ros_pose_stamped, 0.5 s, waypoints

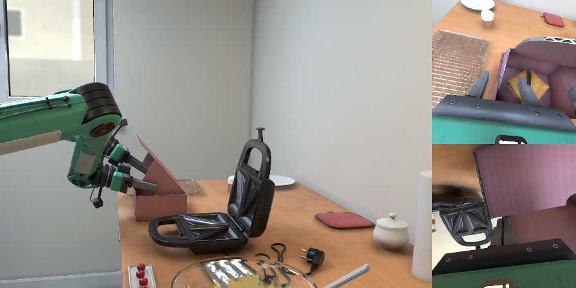R 577 234 104, 97 -1 -26, 1 100 2, 1. L 561 412 125, 82 3 -57, 5 -100 1, 59. Base. Camera 482 -1065 418, 21 97 -14, 98 -21 2
right_pose: {position: {x: 0.5772, y: 0.2339, z: 0.1036}, orientation: {x: 0.012, y: 0.793, z: 0.004, w: 0.609}}
right_gripper: {position: 0.0014}
left_pose: {position: {x: 0.5608, y: 0.4115, z: 0.1253}, orientation: {x: -0.886, y: -0.023, z: -0.463, w: 0.005}}
left_gripper: {position: 0.0587}
base: {forward: 0.0000, left: 0.0000, turn_left: 0.000}

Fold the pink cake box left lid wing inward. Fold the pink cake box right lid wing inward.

right_pose: {position: {x: 0.5776, y: 0.2337, z: 0.1039}, orientation: {x: 0.012, y: 0.792, z: 0.004, w: 0.610}}
right_gripper: {position: 0.0031}
left_pose: {position: {x: 0.5434, y: 0.4107, z: 0.1386}, orientation: {x: -0.886, y: -0.021, z: -0.462, w: 0.004}}
